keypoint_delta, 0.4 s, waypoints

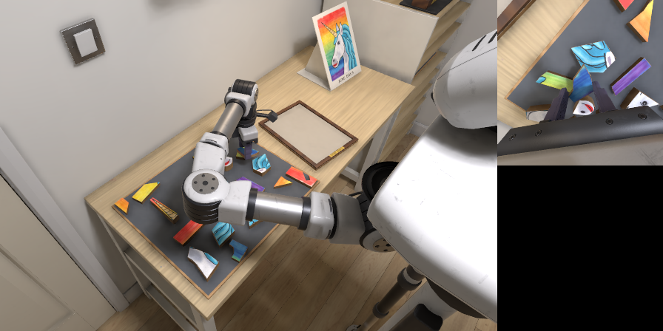R -11 775 765, 0 100 0, 32 0 -95, 46. Base. Camera 842, 0 74 67, 100 0 0

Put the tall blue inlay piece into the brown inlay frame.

R606500528479501470529500530 B500500500
